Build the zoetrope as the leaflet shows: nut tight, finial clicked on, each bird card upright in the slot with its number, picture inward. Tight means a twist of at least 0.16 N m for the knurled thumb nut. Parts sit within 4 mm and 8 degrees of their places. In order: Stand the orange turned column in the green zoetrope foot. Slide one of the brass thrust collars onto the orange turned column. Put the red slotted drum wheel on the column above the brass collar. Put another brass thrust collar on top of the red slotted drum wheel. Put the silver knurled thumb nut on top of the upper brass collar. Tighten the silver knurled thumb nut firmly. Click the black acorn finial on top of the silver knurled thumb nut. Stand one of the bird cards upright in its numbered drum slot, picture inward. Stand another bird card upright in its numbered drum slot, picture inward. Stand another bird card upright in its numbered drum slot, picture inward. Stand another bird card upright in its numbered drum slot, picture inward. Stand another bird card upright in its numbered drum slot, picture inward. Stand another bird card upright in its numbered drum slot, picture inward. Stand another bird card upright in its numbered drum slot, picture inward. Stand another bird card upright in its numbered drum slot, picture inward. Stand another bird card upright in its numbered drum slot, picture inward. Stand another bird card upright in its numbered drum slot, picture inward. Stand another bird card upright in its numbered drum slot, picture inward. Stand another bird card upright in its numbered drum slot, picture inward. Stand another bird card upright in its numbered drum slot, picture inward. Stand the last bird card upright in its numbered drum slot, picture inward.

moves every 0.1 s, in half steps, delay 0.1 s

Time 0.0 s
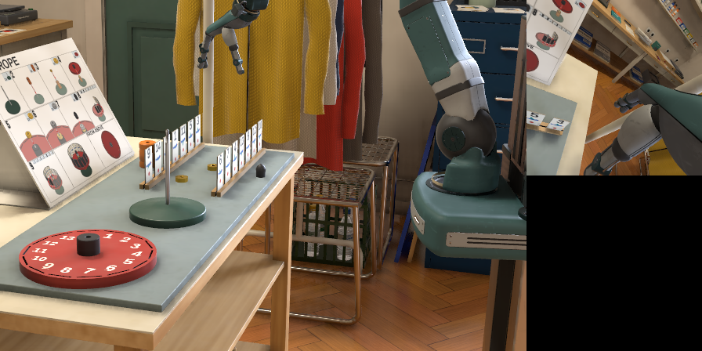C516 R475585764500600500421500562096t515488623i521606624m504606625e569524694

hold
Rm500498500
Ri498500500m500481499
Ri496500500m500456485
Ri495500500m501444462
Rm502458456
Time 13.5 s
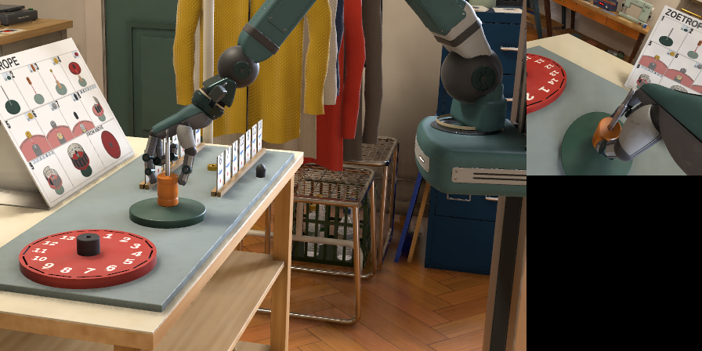C516 R457614633495594466403505525027t515518624i515576625m506544565e549501659

Rm500500506
Rm500500505
Rm500500504
hold
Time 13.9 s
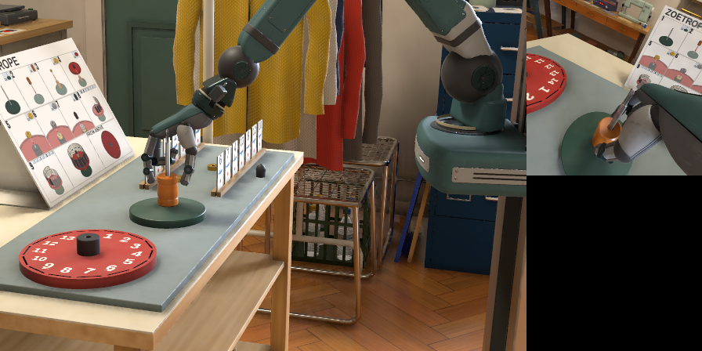C516 R457614633495594466403505525032t515515624i515578625m506543573e549501660

Rt500501500
hold
R501490502
R501474504
R505468526502502499500t500505500i500495500
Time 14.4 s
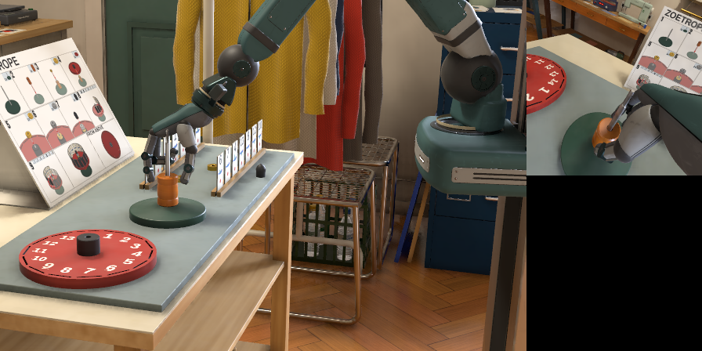C516 R457612634495594466403504525031t515515624i515578625m506543574e550500660

R515478565506504500500
R520492597511506500500t500505500
R525500612511506500500t500501500i500499500
R525502616513508500500t500505499i500496499m500500499
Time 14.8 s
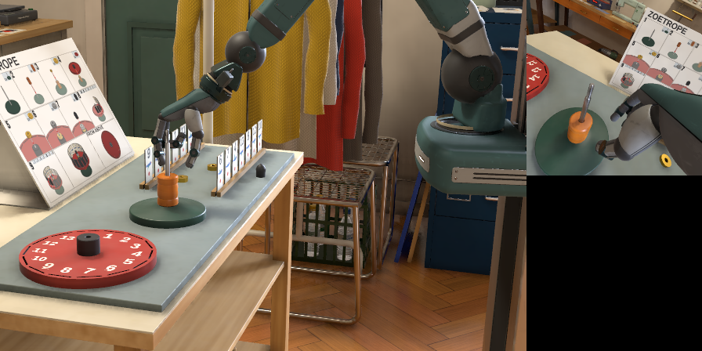C516 R461609651494596471404503529024t515520625i515574625m506543574e555497666

R526502618512508498500t500502500i500497500m500500501
R526504618512510498500t500503500i500497500m500501500
R524504619512510498500t500500501i500500501m500500501
R524504621512510498500t500503500i500498500m500500499
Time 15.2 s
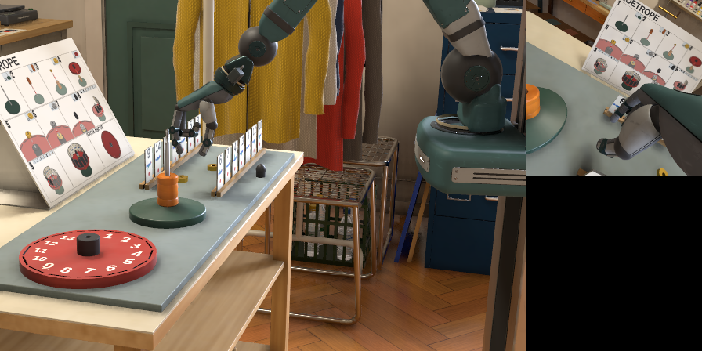C516 R466610674493598480407501536020t515523624i515571625m506544574e559495673

R524504621512510498500t500499500i500500501m500500501
R524504621511510496500i499500500
R524504621513510495500i500501500m500500501
R522522609511508496500
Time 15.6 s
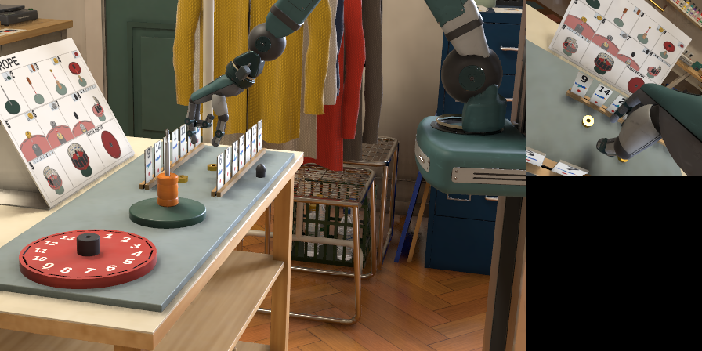C516 R471610695494599487409500542020t515523625i515571626m506543575e560494678

R519554587509506497500
R512570557506504498500
R506562530
R504538511
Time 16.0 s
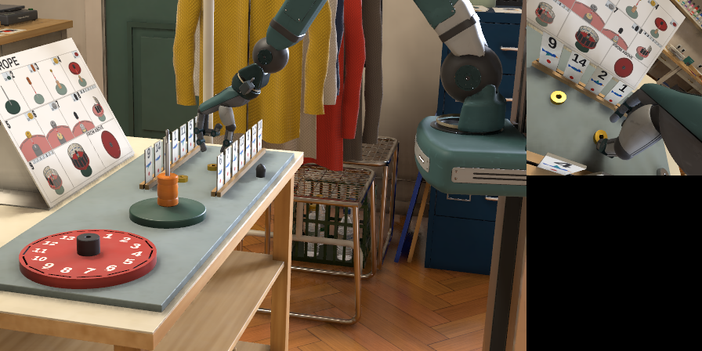C516 R474621710496600492411500545021t515522624i515572625m506543575e555498685

R503516503500500500500
hold
hold
R497510503
R493520505
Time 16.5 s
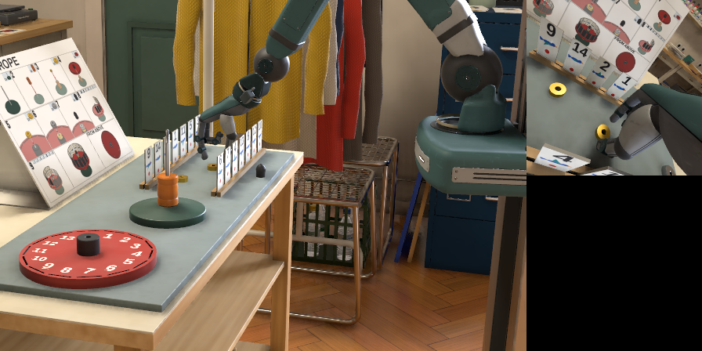C516 R475624711496600492411500545021t515522624i515572625m506543575e552500687

R493522505
R496516501t500501500i500499500
R500510500t500505499i500496499m500500499
R500506500t500505500i500495500
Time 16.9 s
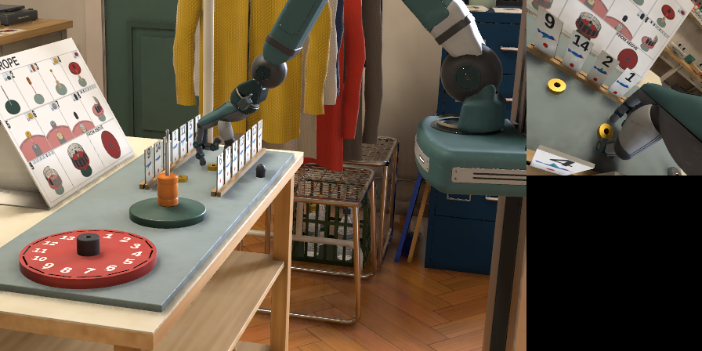C516 R474628711496600492411500545021t515522624i515571625m506543575e549503688

Rt500503500i500497500
R500502500t500506499i500495499m500500497
R500504500t500509498i501492498
R500506500m500500497
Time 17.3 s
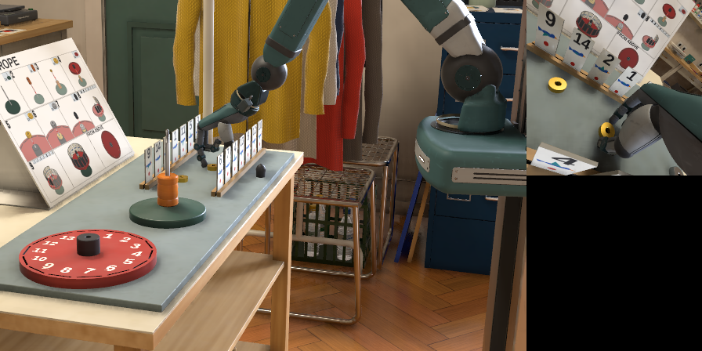C516 R474628711496600492411500545015t515525624i515567625m506543573e549503688

Rm500500497
Rm500500497
Rm500500497
Rm500500497
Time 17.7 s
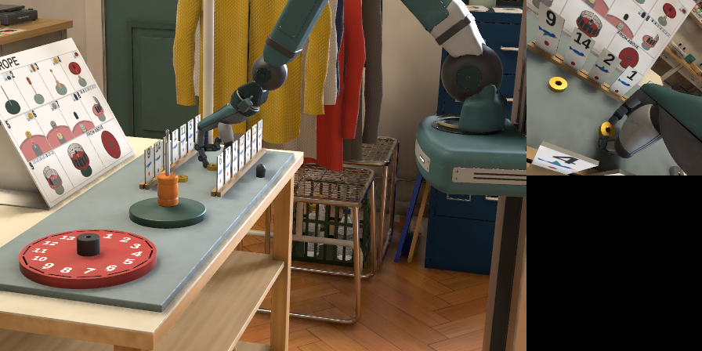C516 R474629711496600492411500545012t515527624i516564624m507543569e549503688

Rm500500497
Rm500500497
Rm500500497
R498498501
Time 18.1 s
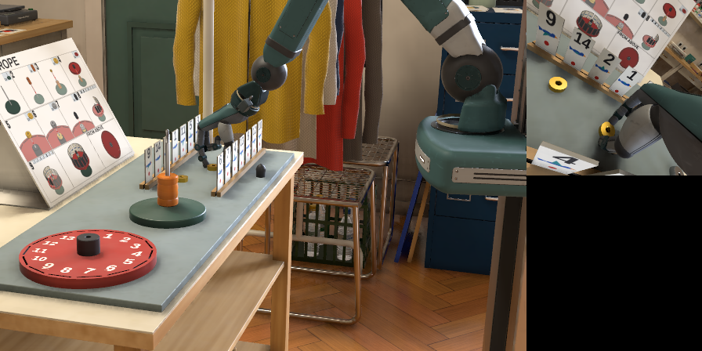C516 R474629711496600492411500545012t515527624i516564624m507543565e549503688

R499490498m500501498
R498474488500498500500t501505499i500497499
R495458474500494500500t501502500i500499500m500501501
R489450445500488500500m500500503
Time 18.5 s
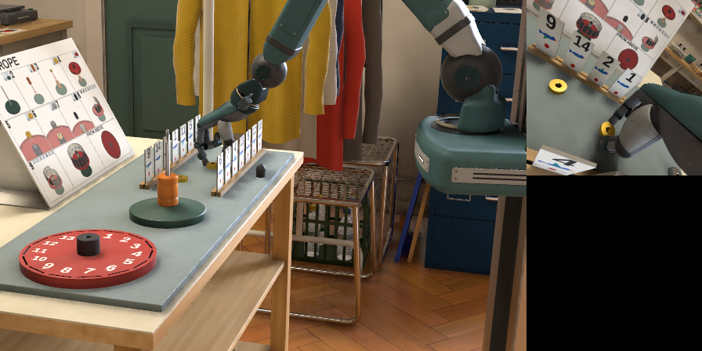C516 R473625710496600492410500544012t515528624i516565624m507544563e552501686

R482448415500482500500m500500504
R479446399500478500500
R479444395500478500500i500497500
R479446395500478500500t500504499i500496499
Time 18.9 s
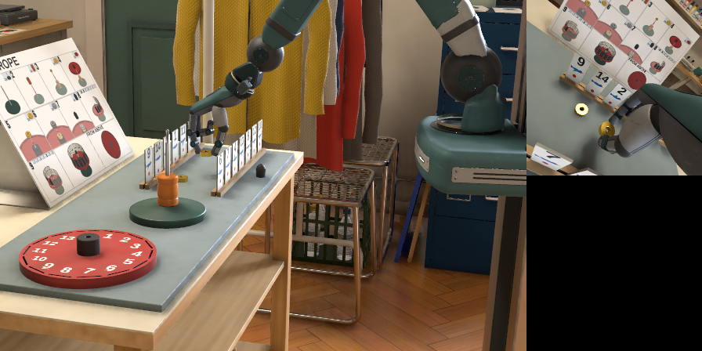C516 R470616696497600492406500534013t516528624i516566625m507544566e556497680

R478446393500478500500i500495499
R478446391500478500500t501505499i501494499m500500499
R478444391499478498500t501506499i501494499m500500498
R478444391499478498500m500500497
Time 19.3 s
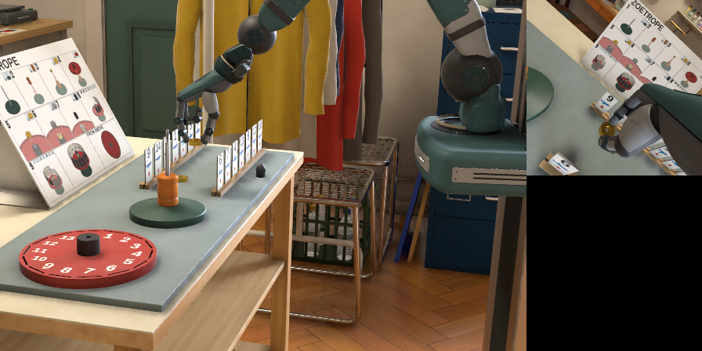C516 R466605675498600492402500519012t515528624i515565625m507544567e561493673

R478446391500478500500t501507498i501493498
R480446390498478501500
R480446392498480501500m500501499
R481446394498480501500
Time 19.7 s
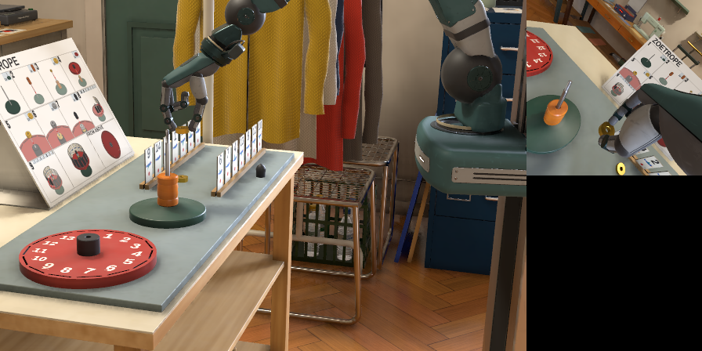C516 R461592651500600492400500501011t516529624i516564625m507544564e564492665

R481454400500482500500
R486478426500488500500
R493502458498494501500
R498508482498498501500t500507499i500494499
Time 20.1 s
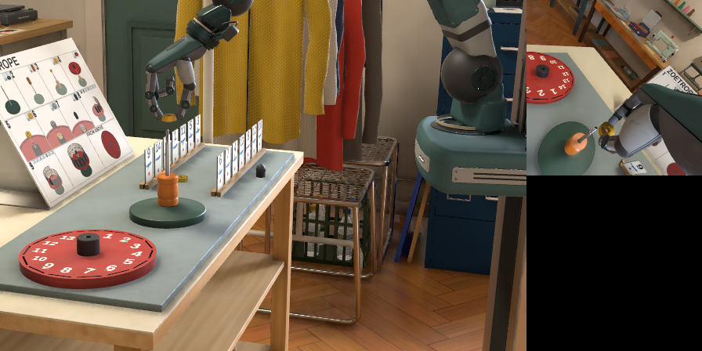C516 R457585635501600492400501491012t516528624i516564625m507545563e562493662

R501504491t500504499i500497499m500499501
Rt500503500m500499503
hold
R501502502m500499503
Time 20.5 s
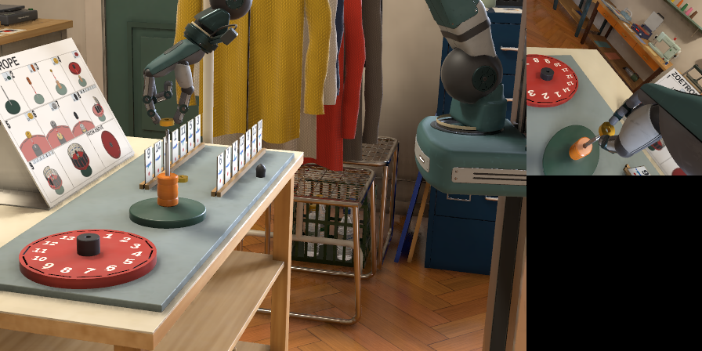C516 R457586633501600491401500490012t515528624i515565625m507544564e562493661

R501506502498500505500
R503512503495502510500
R503512501
R503512501
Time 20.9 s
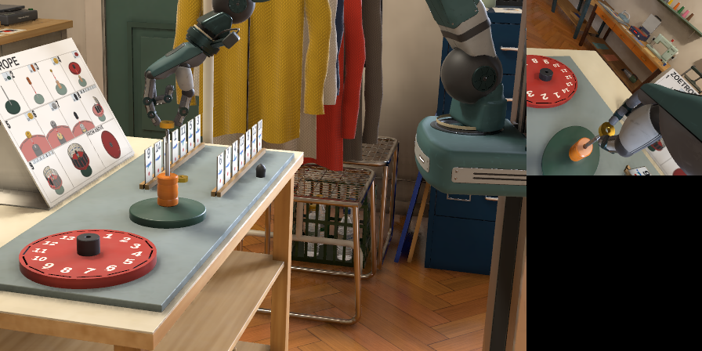C516 R457587633498599490401497491012t515528624i515565625m507543567e562493661

R500514500
R500516500
R501520502
R501526502500500500500
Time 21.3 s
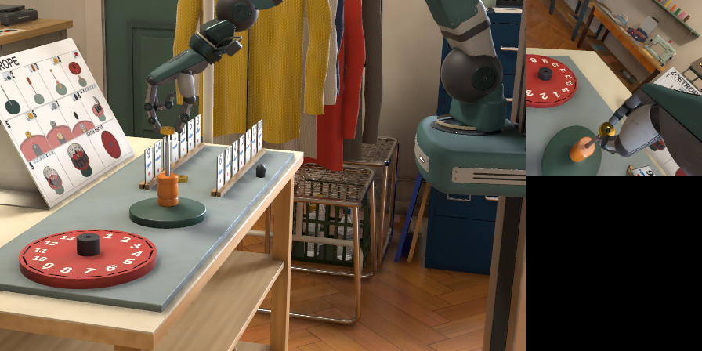C516 R457590633496599489401495491012t515528624i515565625m507543567e561494661

R498530501
R498532501
R500540500
R500548500
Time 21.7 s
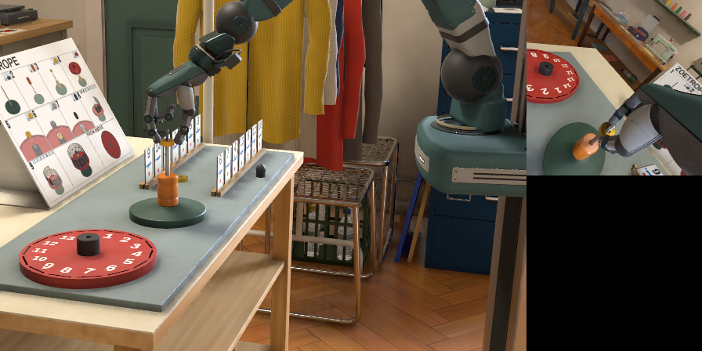C516 R457596633496599490401496491012t515528624i515565625m507543567e558495661

R500554500
R502552499
R503538501
R500520500
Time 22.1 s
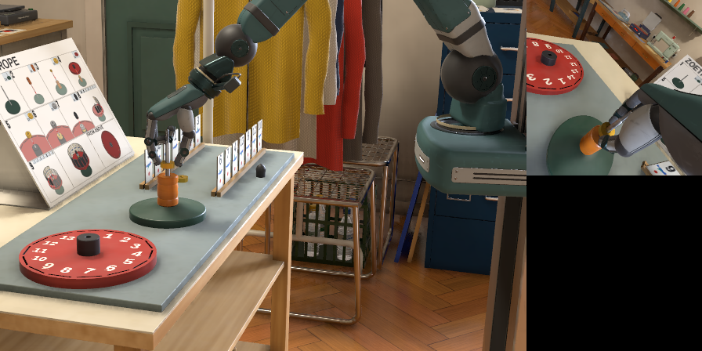C516 R457606633497599490401496491012t515528624i515565625m507543567e553499659

R500510500
hold
hold
hold
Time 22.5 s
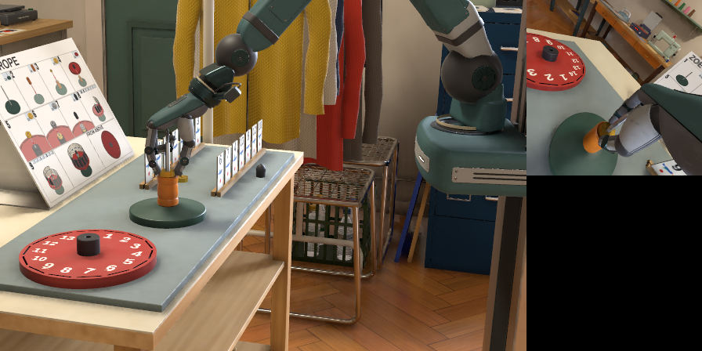C516 R457609633496599489401495491012t515528624i515565625m507543567e551500659

Rt500502500i500498500
Rt500499500i500499500
Rt500498500i500502500
Rt500495500i500504500
Rt500494500i500506500m500500502
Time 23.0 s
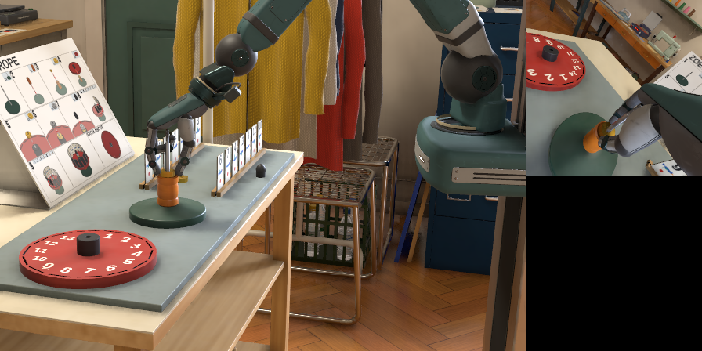C516 R457609633496599489401495491014t515527625i515566625m507543567e551500659

Rm500500504
Rm500500505
Rm499500505
hold
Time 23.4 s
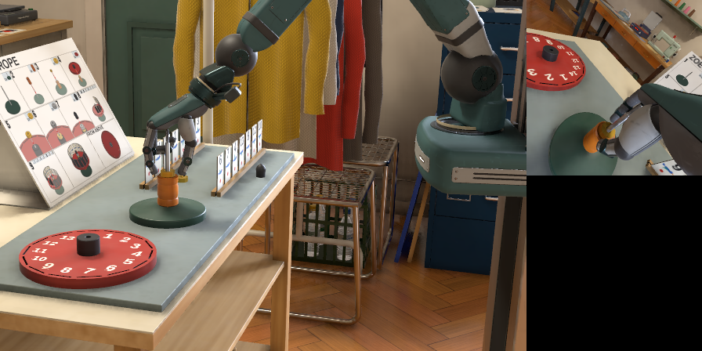C516 R457609633496599489401495491021t515521625i515572625m507543571e551500659

hold
hold
R500484500t500494500i500506500
R500466500
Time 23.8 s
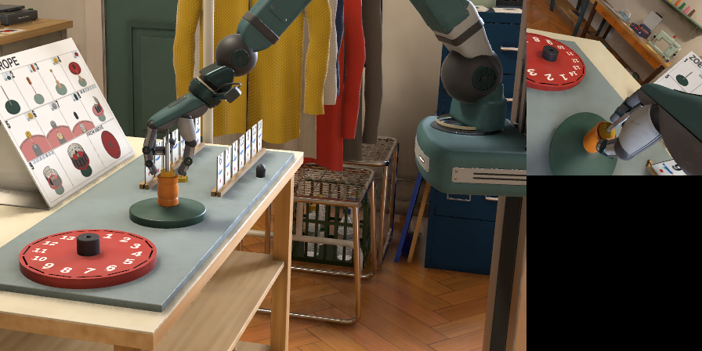C516 R457609633496599489401496491022t515521625i515572625m506543574e551500659

R499436498m500500501
R497420491500498500500
R482440462500494500500
R468478429499490498500
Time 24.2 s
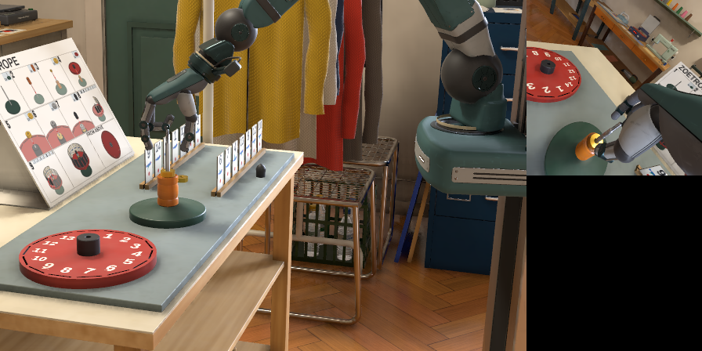C516 R456595630496599489401495489030t515515625i515578625m506543574e557496659

R456512407499488496500
R456524401499488496500
R460528402497490499500
R460530402497490499500
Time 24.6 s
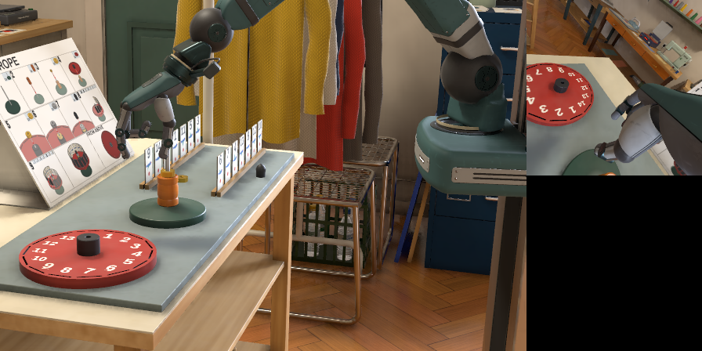C516 R448598613500599489402498482031t515515625i515578625m506543574e550502654

R458532400497490499500
R458532400497490499500
R458532400497492499500
R458532402497492499500
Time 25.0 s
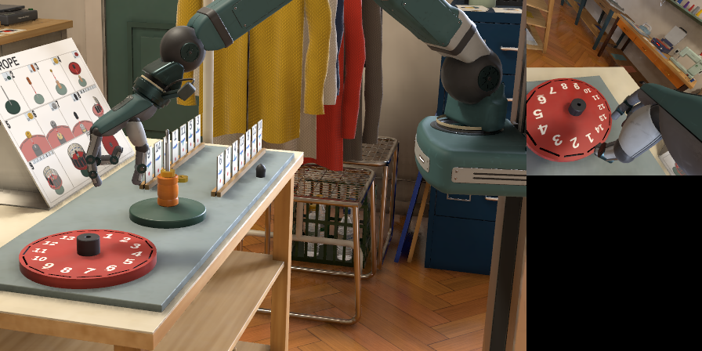C516 R438605591503599488403500474031t515515625i515578625m506543574e537518642

R461538410497494499500
R468542422497494499500
R481542454
R493536481
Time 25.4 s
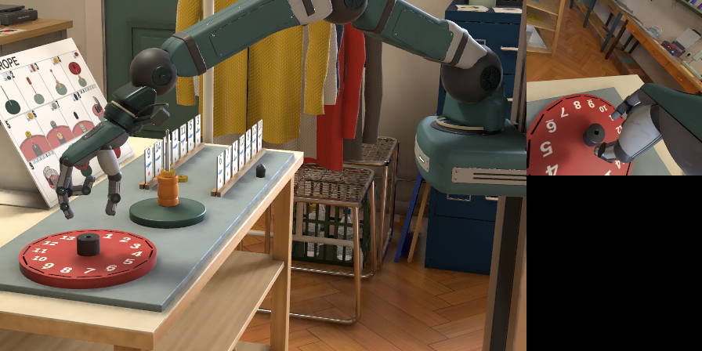C516 R432612576505599487404501471031t515515625i515578625m506543574e531531635

R499522498
hold
hold
hold
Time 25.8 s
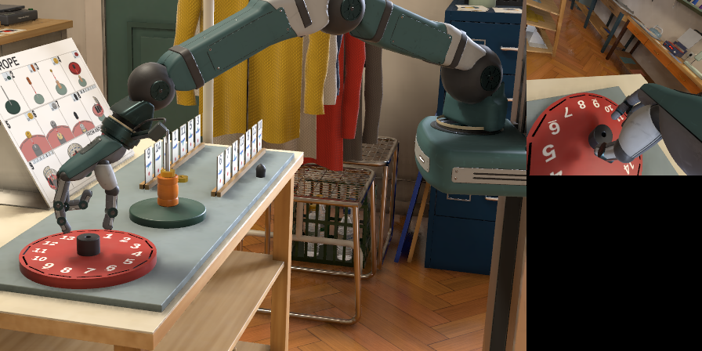C516 R431616575504599487404500471031t515515625i515578625m506543574e530536633

R498506501
R498516501
R499528503
R501532502
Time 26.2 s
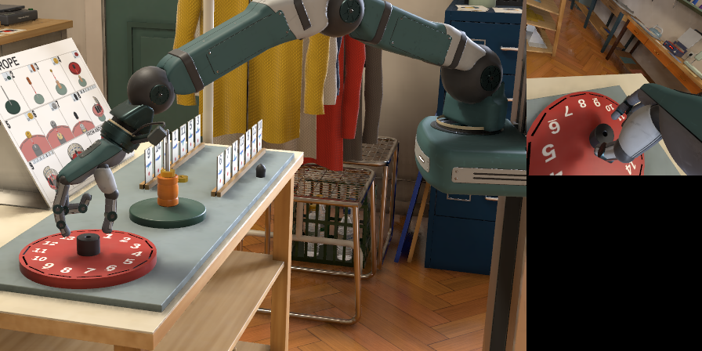C516 R431618575504599487404500471031t515515625i515578625m506543574e529537633

R501526502
R500516500
R500508500
hold
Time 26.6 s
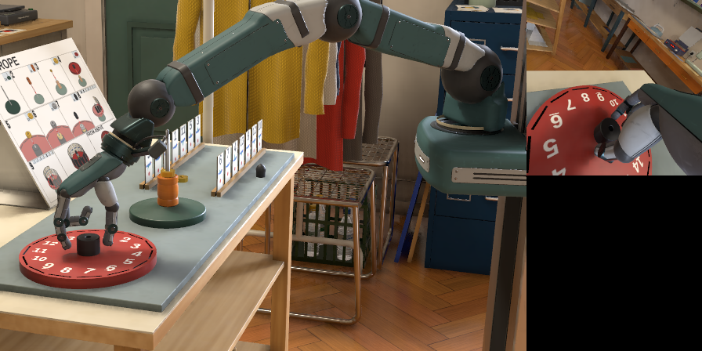C516 R431623576504599487404500471031t515515625i515578625m506543574e528539633

hold
Rt500507500i500495500
hold
hold
Rt500505500i500496500
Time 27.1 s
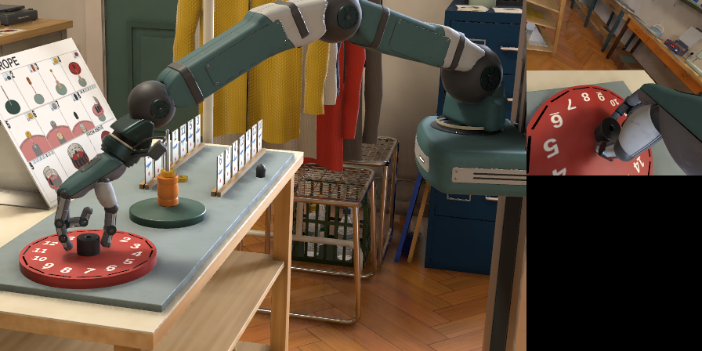C516 R431623576504599487404500471024t515520625i515575625m506543574e528539633

Rt500500499i500496500
Rt500499500
Ri499496500
Ri499496500
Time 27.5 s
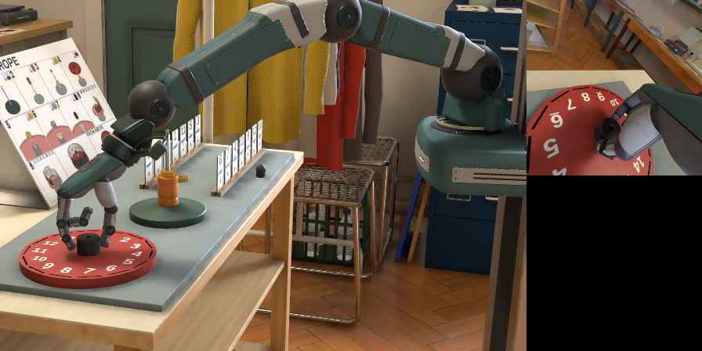C516 R431623575504599487404500471022t515521624i516570625m506543574e528539633

Ri499496500
Ri500495500
Rt500502500i500499500
Rt501510498i502492498m500500499
Rt502518496i503485495m500500497
Rt502522494i503480493
R500498500m500500497
Ri503480494m500500497
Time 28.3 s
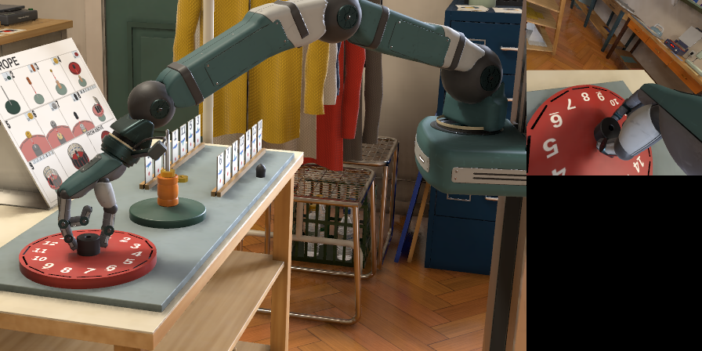C516 R431623576504599487404500471017t516523624i516566625m506543572e528539633

Rm500500497
Rm500500497
hold
Ri502480493m500500497
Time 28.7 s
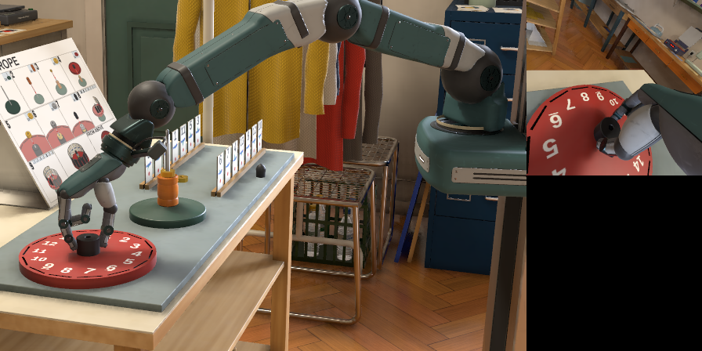C516 R431623576504599487404500471017t516523624i516566625m506543568e528539633

hold
Rm500500497
hold
R502496499m500501498
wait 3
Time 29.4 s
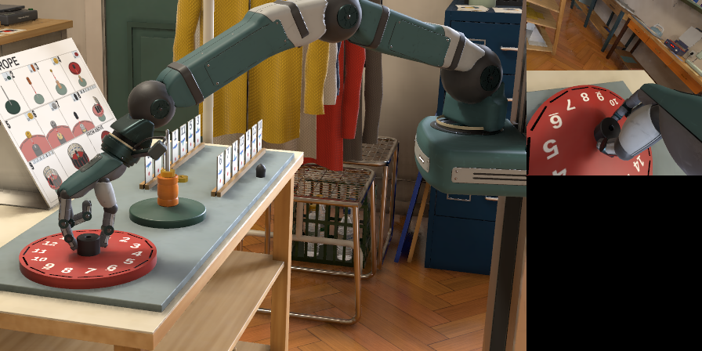C516 R431623575504599487404500471017t515523624i516566625m506544564e529539633

R500484500
R500468500
R500440500
R501414502
R501392502
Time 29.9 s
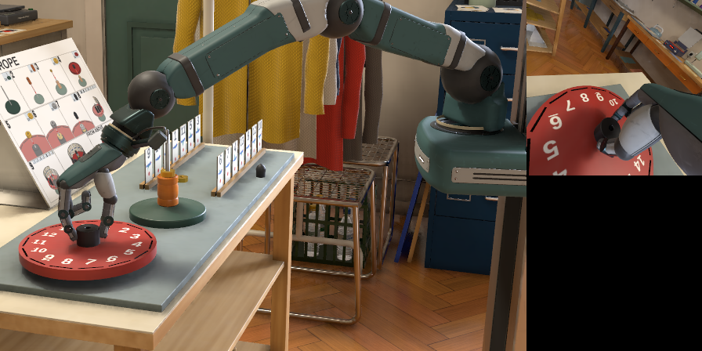C516 R431617575504599487404500471017t515523624i516566625m506544564e529536633

R501386504
R507386512
R513392529500502500500
R525412557500506500500
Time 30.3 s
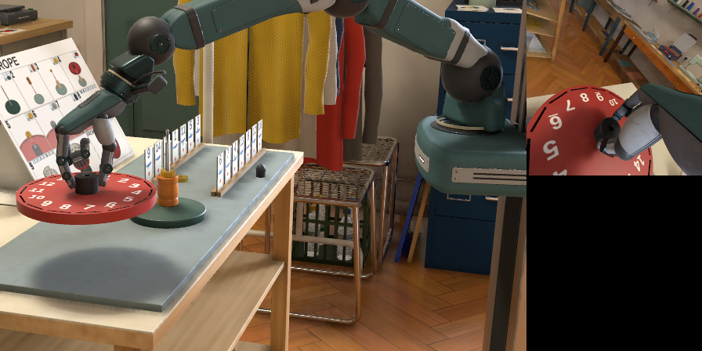C516 R432592577504599487404500471017t515523624i516566625m506544564e535524637

R535438581500508500500
R543462595500510500500
R546478605499512498500
R545486607501514497500
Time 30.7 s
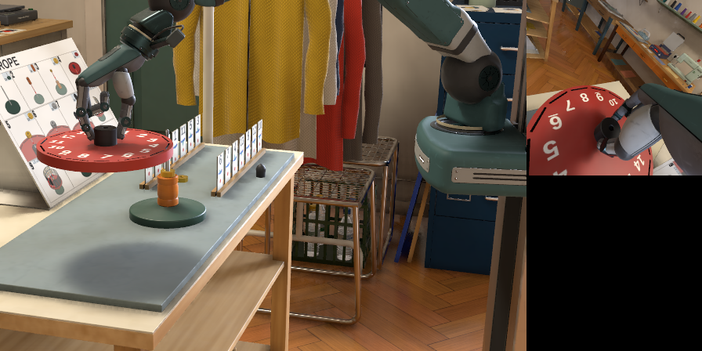C516 R439581593502599486403499477017t515523624i516566625m506544564e546507647

R545488607501514497500
R545486607502514499500
R546486609502514499500
R545486607501516497500
